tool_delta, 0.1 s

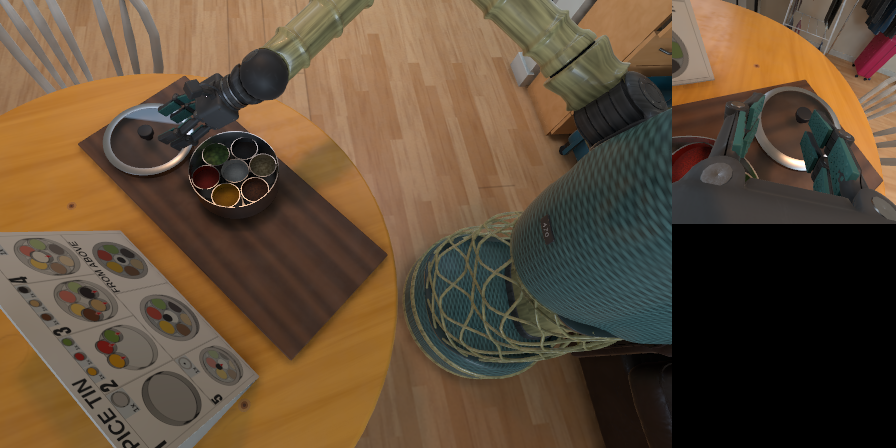R -263 672 482, -82 55 -14, -17 0 99, 57. Base. Camera 1551, 10 92 38, 99 -10 0

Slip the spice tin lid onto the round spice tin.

R515526530496501502500 B500500500
